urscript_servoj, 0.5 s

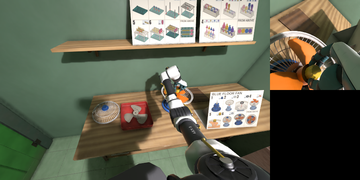R joints 46 31 59 -16 -100 74, 494 -599 209, 0 -1 -100, -15 -99 1, 24, tips 11 27 124, 25 65 125, 7 68 126, -10 43 56, -22 42 51. Torso joints 450. Base. Camera 73 -39 704, 72 -29 -64, -37 -93 0
servoj([0.8005, 0.5350, 1.0276, -0.2778, -1.7376, 1.2830])
rq_move(191)
set_thumb([0.011, 0.027, 0.124])
set_index([0.025, 0.065, 0.125])
set_middle([0.007, 0.068, 0.126])
set_ring([-0.010, 0.043, 0.056])
set_little([-0.022, 0.042, 0.051])
set_torso([0.450])
set_base([0.000, 0.000, 0.0000])

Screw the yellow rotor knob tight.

servoj([0.8072, 0.5336, 1.0155, -0.2792, -1.7428, 1.2888])
rq_move(142)
set_thumb([0.014, 0.018, 0.124])
set_index([0.025, 0.075, 0.125])
set_middle([0.007, 0.075, 0.126])
set_ring([-0.010, 0.041, 0.060])
set_little([-0.022, 0.041, 0.054])
set_base([0.000, 0.000, -0.0003])
